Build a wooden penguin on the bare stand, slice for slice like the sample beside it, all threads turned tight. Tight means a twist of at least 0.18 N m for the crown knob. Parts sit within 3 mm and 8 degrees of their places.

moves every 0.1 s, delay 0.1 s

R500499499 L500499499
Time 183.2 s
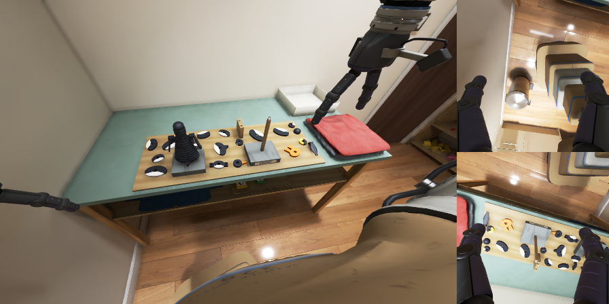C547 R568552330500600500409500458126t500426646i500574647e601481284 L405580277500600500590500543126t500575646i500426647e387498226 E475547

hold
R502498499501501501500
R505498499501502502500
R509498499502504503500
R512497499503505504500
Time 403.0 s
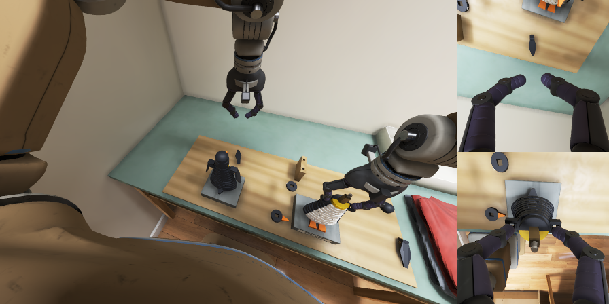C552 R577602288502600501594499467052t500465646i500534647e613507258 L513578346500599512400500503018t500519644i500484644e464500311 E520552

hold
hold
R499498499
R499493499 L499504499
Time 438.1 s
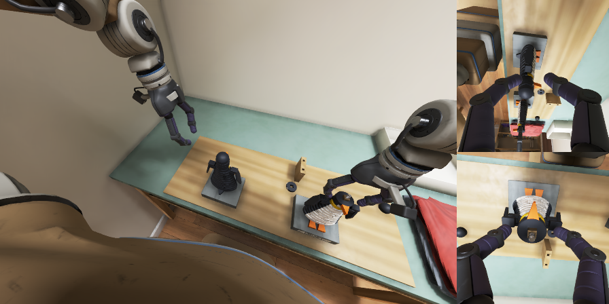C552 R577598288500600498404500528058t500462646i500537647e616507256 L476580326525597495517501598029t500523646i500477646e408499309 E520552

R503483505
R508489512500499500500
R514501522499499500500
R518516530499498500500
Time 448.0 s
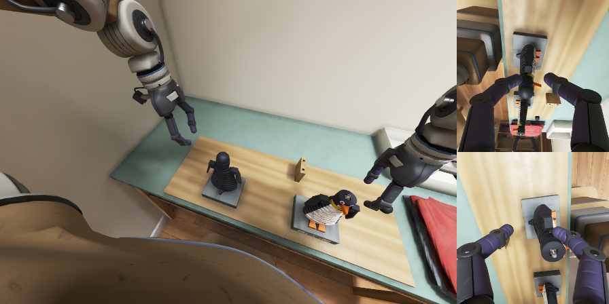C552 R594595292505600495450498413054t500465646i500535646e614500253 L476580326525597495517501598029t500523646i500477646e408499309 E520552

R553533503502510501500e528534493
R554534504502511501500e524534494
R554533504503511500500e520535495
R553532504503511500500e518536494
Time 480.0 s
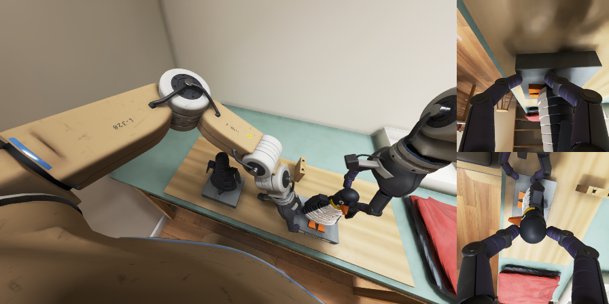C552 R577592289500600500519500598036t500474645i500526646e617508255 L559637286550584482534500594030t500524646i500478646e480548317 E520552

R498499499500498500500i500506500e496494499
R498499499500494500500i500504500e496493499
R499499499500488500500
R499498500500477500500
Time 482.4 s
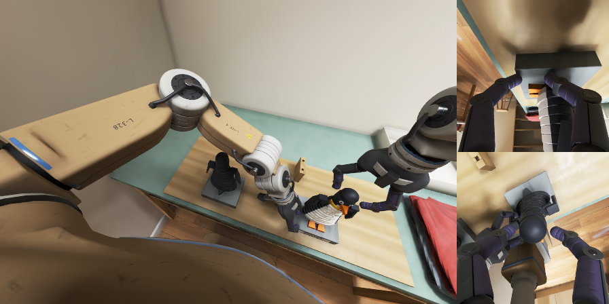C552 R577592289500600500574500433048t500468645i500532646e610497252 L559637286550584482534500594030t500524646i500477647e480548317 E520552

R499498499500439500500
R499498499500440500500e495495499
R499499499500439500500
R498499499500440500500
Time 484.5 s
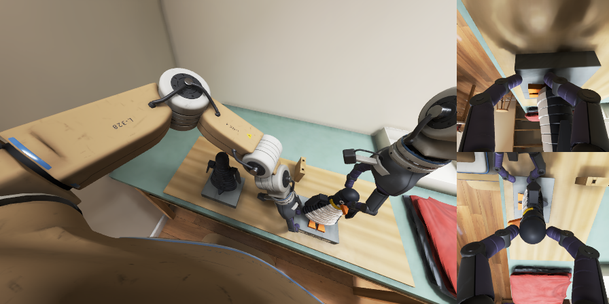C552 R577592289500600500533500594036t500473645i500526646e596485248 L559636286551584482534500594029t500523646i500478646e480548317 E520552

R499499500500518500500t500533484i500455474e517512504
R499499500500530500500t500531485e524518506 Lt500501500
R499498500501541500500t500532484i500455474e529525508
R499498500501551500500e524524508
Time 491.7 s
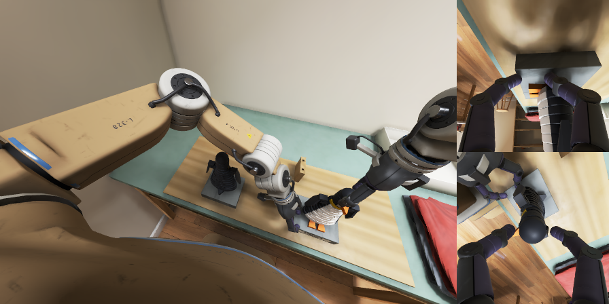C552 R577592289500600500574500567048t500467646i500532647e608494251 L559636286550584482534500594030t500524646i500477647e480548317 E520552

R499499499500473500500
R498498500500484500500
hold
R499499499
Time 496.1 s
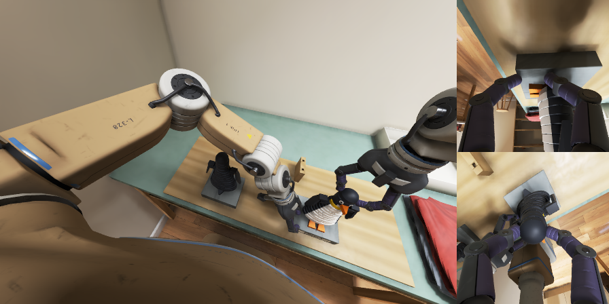C552 R577593289500600500557500418029t500477645i500523646e611498252 L559637286550584482534500594030t500524646i500477646e480548317 E520552

R499497499500519500500
R499497499500519500500 Li500499500
R499497499500519500500
R498497499500520500500
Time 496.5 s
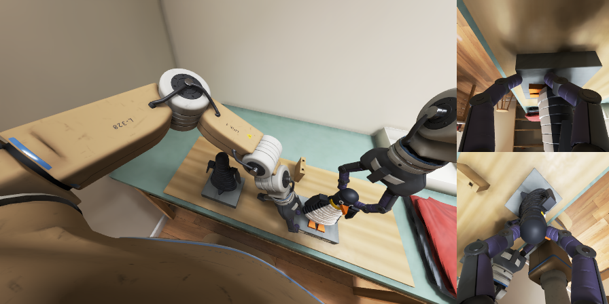C552 R577593289500600500533500406029t500477645i500523646e611499253 L559637286550584482534500594030t500524646i500478646e480548317 E520552

R498497499500520500500
R499497499500519500500
R499497499500519500500e499499499
R498497499500519500500
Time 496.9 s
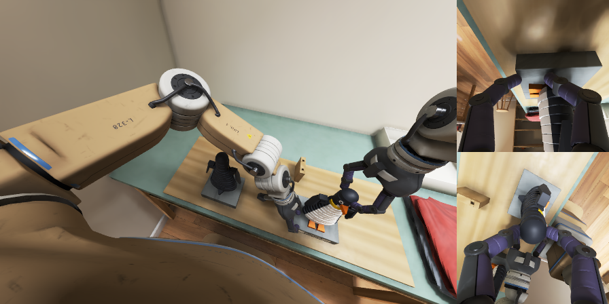C552 R577593289500600500504500400029t500477645i500523646e612500253 L559637286550584482534500594030t500524646i500477646e480548317 E520552

R498497499500519500500
R499497499500519500500
R498497499501519500500
R498497499500520499500
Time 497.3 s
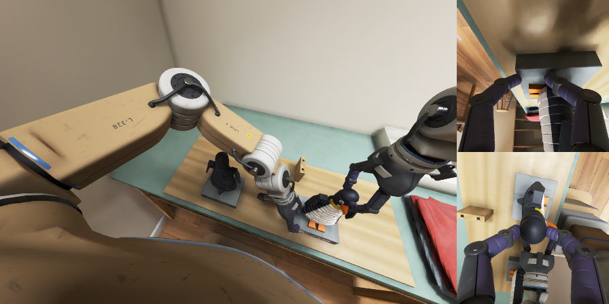C552 R577593289500600500477499403029t500477645i500523646e612500253 L559636286550584482534500594030t500523646i500477646e480548317 E520552

R498497499500519500500
R498497499500519500500
R499497499500519500500
R498497499500520500500
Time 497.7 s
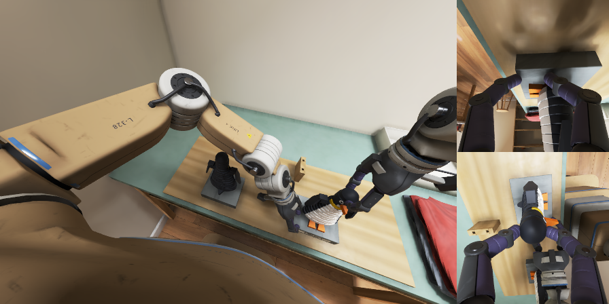C552 R577593289500600500450500413029t500477645i500523646e613501253 L559636286550584482534500594030t500523646i500477646e480548317 E520552

R498497499500520500500
R498497499500519500500e499498500
R498496499500519500500
R498497499500519499500
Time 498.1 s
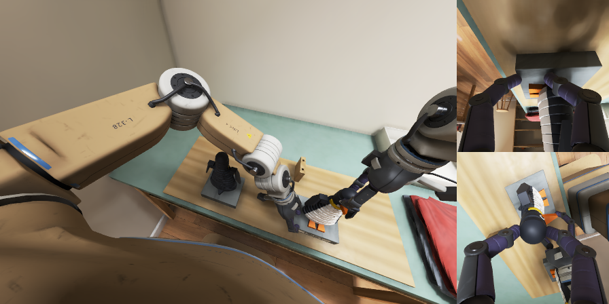C552 R577593289500600500428499431029t500477645i500523646e613501253 L559636286550584482534500594030t500523646i500477646e480548317 E520552

R498497499500519499500t500531485i500456475
R498496499500520500500
R499496499501520500500
R499496499501519500500
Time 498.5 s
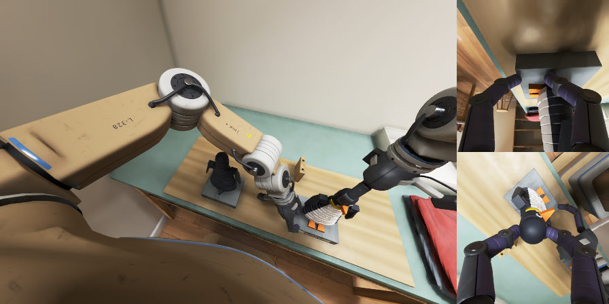C552 R577593289500600499411500454029t500477645i500523646e613502254 L559636286550584482534500594030t500523646i500477646e480548317 E520552

R498496499500519500500
R498496499500519500500 Lt500503501
R498496499500519500500
R498496499500520500500
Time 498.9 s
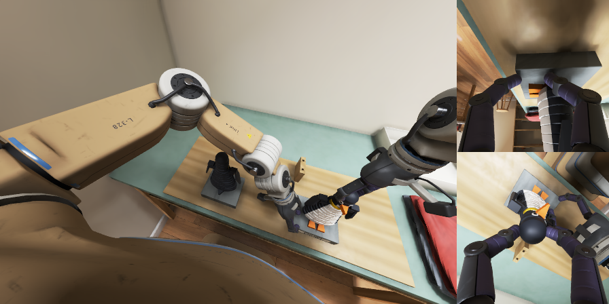C552 R577593288500600500402500480029t500477645i500523646e614503254 L559636286550584482534500594030t500524646i500477646e480548317 E520552

R498496499500520499500e498498501
R498496499500519499500e498497500
R498496499500516500500
R498496499500512500500
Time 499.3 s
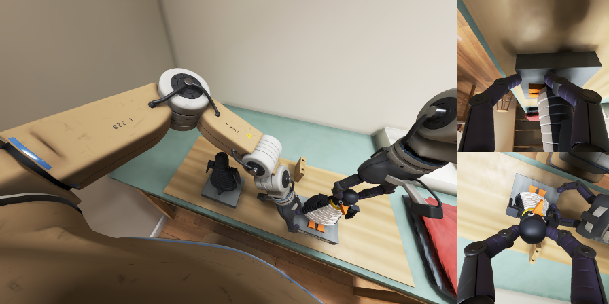C552 R577593288500600500400500509029t500477645i500523646e614503254 L559636286550584482534500594030t500524646i500477646e479548317 E520552

R498496499500508500500
R498496500500507500500
R498496500500507500500
R498499499500500500500 L499499499
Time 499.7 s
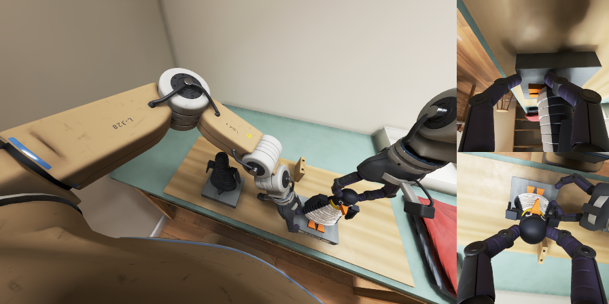C552 R577593288500600500402500522029t500477645i500522646e614503254 L559636286550584482534500594030t500524646i500477646e479548317 E520552

hold
Lt500502501
L499499500
R498498499
Rt500530486i500458476
R498498499500501500500i500459477
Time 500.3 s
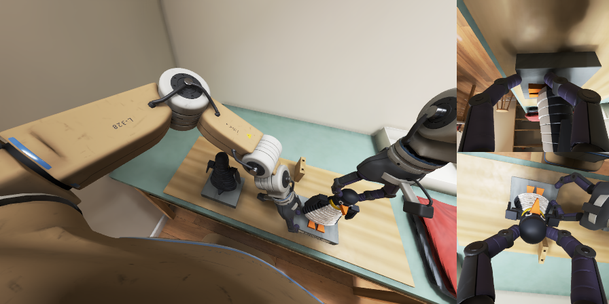C552 R577593289499600500402500522029t500477645i500522646e614503254 L559636286550584482534500594030t500524646i500477646e479548317 E520552

R498498499500503500500
R498498499500504500500i500458476
R498498499500504500500
R498498499500504500500
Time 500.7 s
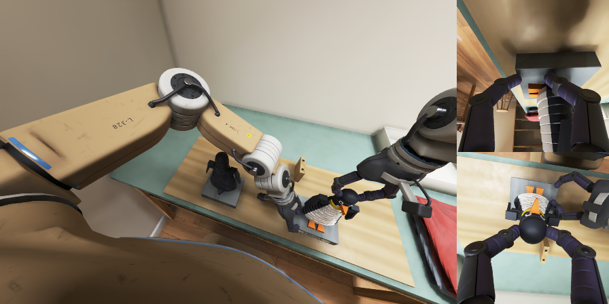C552 R577593289499600500403500525029t500477645i500522646e614504254 L559636286550584482534500594030t500523646i500477646e479548317 E520552

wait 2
Rt500522492i500469486
Rt500506498i500490497
Rt500499500i500501500
Rt500497500i500503500
Rt500496500i500506500
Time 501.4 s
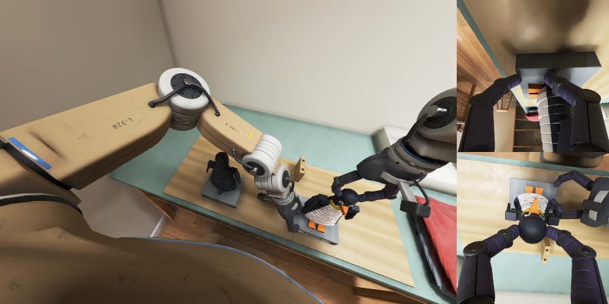C552 R577593289499600500404499528031t500475646i500523646e614504254 L559636286550584482534500594030t500523646i500477646e479548317 E520552

R499498499t500490500i500511500
Rt500489500 Lt500502500
Rt500494500i500506500
Rt500499500
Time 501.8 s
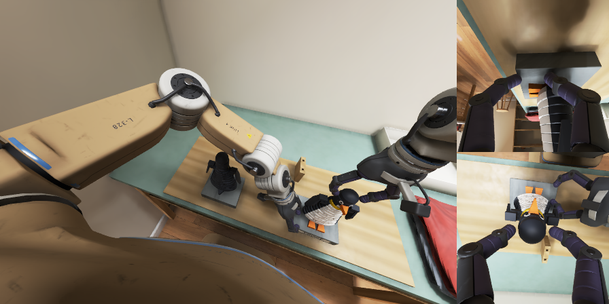C552 R577593289499600500404499528049t500466646i500532647e615504254 L559636286550584482534500594031t500524646i500477646e480548317 E520552

Rt500502500
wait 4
R499496499 L497497500
R499488499 L493489501
R499481499500499499500 L488480503t500501500
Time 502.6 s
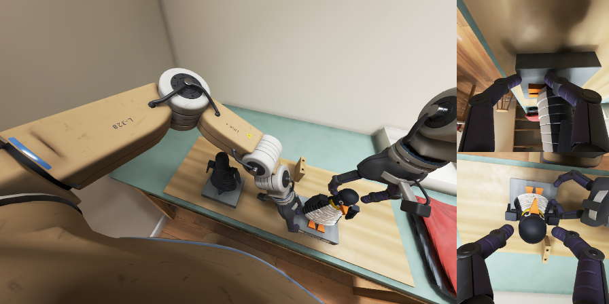C552 R577593289499600500404499528052t500465646i500534646e614503254 L559636286550584482534500594032t500525646i500477646e479548317 E520552

R499481498501493499500 L481469506t500499500
R501484498503485499500 L475461508t500498500
R502487498505475500500 L471455511500500501500
R503490497507466500500e509495483 L467454513501499503500e470459509
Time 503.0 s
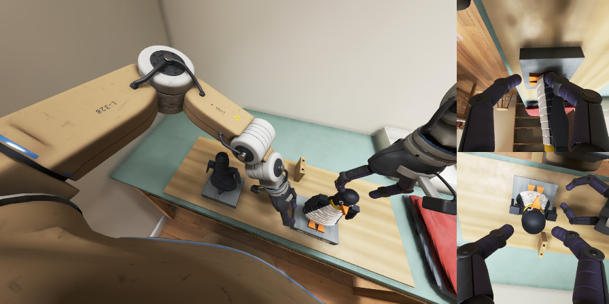C552 R578586288500600502402500517052t500465646i500534646e615500250 L552624289551584482534500594031t500525646i500477646e472539322 E520552

R504491497509459501500 L464453514501498504500e467456506
R505491496508458502500 L463455515501498505500
R506492497508457503500 L460456518501497506500
R506494497507459504500 L459460519501497507500
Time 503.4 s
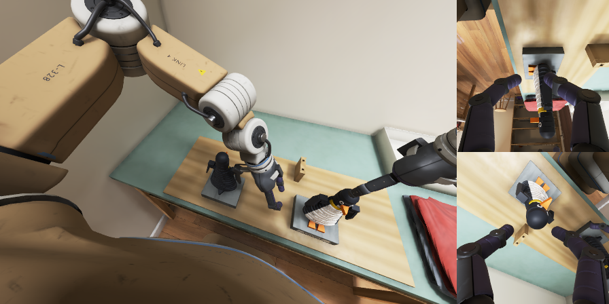C552 R580582288494599512407499462052t500465646i500534646e621499241 L537605295547587485531499595030t500523646i500477646e458521325 E520552

R507495497506465504500 L458462521502497507500
R507496497505471504500 L456463522502497507500e458470490
R505497498503479503500 L452467523501496507500e456476489
R503497499502486501500 L450473524501496507500e456482488
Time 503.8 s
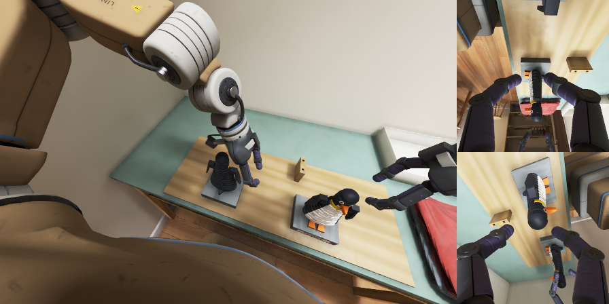C552 R583580287481597514439500421052t500465646i500534646e629504233 L519589304540591490526499597030t500523646i500477646e440507322 E520552

R500498499 L449480525501497507500
R499498499500498500500 L447486526501497507500
L448492525501497507500
R499499499 L451496524501497506500
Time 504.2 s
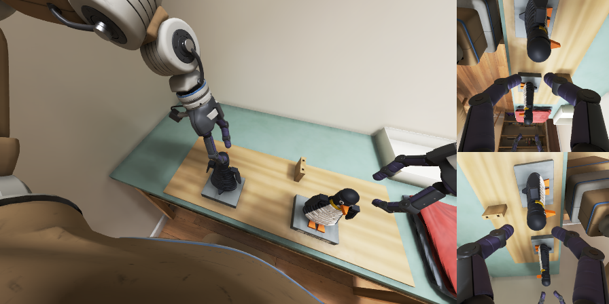C552 R584580287478597513450500414052t500465646i500534646e630505231 L498581315533594493521500598030t500523646i500477646e420503317 E520552

L457497521501498505500
L465498516e479502491
L475499511500499503500
L484499507
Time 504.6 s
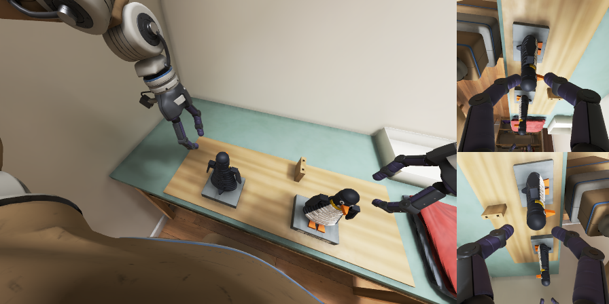C552 R584580287477597513450500414052t500465646i500534646e630505231 L480580324528596495518500598030t500523646i500477646e408504313 E520552

L492499504
hold
hold
hold
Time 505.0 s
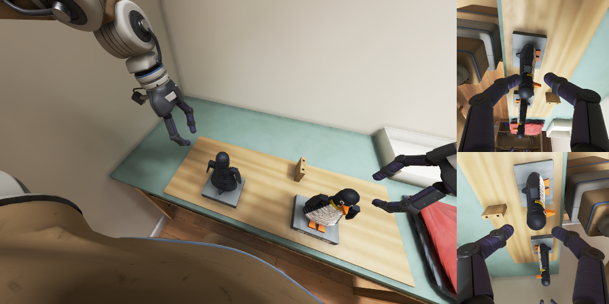C552 R584580287478597513450500414052t500465646i500534646e630505231 L476580326526596495517500598030t500523646i500477646e405505312 E520552

hold
hold
R500499499
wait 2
R501498498
R507497496
R515496493
